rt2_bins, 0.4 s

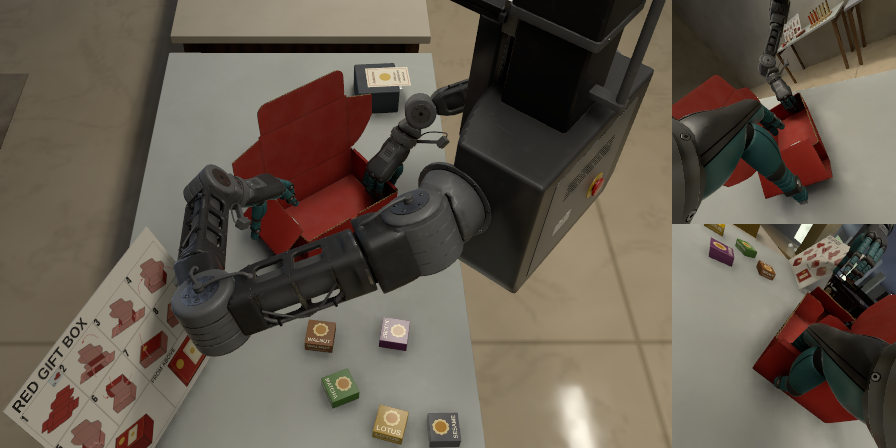R 391 -153 33, 3 4 -100, 13 99 5, 5, tips 15 36 124, 21 56 125, 4 55 125, -12 53 122. L 451 148 174, -2 -17 -99, 8 98 -17, 96, tips 16 12 123, 21 -100 126, 4 -97 127, -12 -93 124. Base. Camera -321 872 1416, 41 -49 -77, -76 -65 1

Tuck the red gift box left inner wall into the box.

0 127 123 128 128 128 128 255 128 128 128 128 128 128 128 128 128 128 128 128 128 125 125 123 129 131 36 127 119 130 128 137 128 128 133 128 127 133 127 128 128 128
